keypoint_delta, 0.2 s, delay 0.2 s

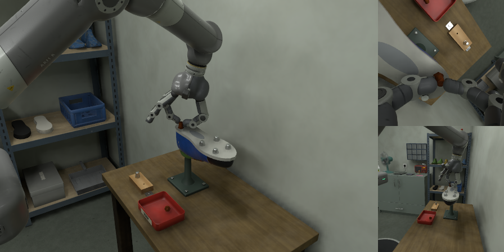R -25 410 924, -25 97 6, -94 -25 22, 8, tips 0 -18 159, 30 94 177, 0 13 160, -30 95 176. Camera 644, 0 41 91, 100 0 0

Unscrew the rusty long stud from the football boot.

R492502484516502508514496550t500494500i500515492m500507501r500514493
